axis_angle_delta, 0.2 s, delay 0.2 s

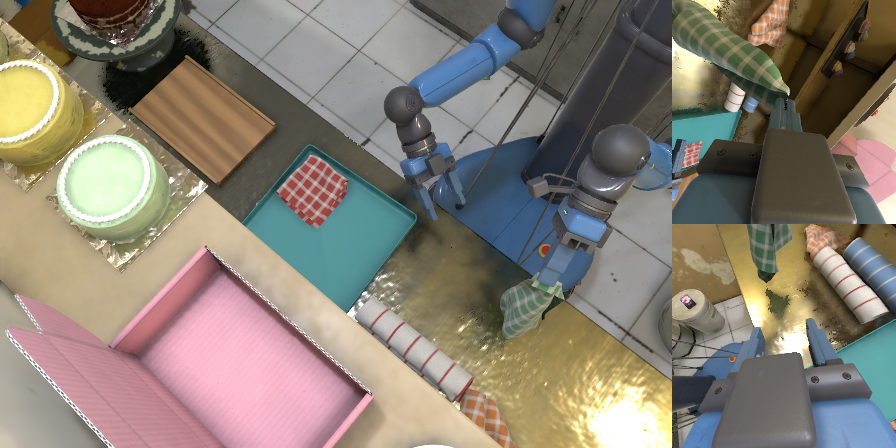R 448 -89 976, 27 79 -55, 96 -26 11, 60. L 501 138 1165, 74 20 -64, 56 33 76, 3. Base. Camera 863 78 2078, -20 -26 -94, -69 73 -5

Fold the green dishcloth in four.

right position: 0.0 0.0 0.0
left position: 0.0 0.0 0.0; gripper: 0.4
base: 0.0 0.0 0.0
